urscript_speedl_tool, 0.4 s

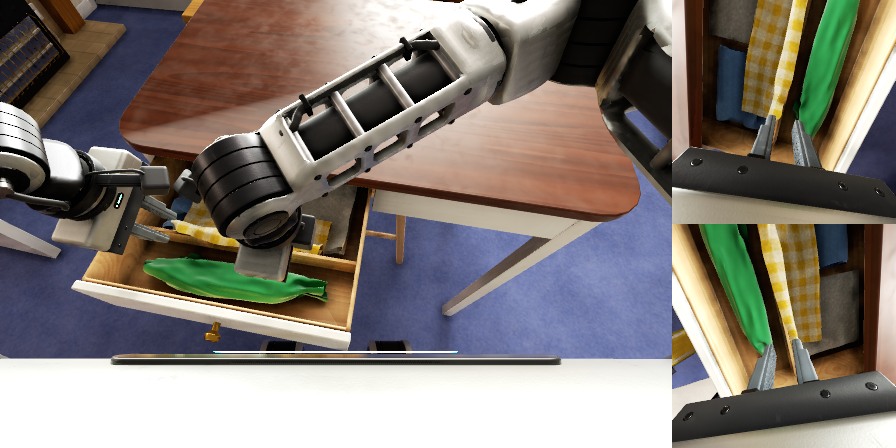R -71 389 175, -3 98 22, 17 -21 96, 24. L -251 390 206, 11 98 19, -17 21 -96, 24. Base. Head 0 62. Camera 1185, 0 88 47, 100 0 0

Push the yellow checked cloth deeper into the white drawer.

speedl(in_tool([0.000, 0.011, 0.003, 0.01, -0.01, -0.26]), a=5) # right
rq_move(113) # right
speedl(in_tool([0.002, -0.012, 0.002, 0.00, -0.02, 0.27]), a=5) # left
rq_move(104) # left
set_base([0.000, 0.000, 0.000])
set_head([0.00, 0.00])
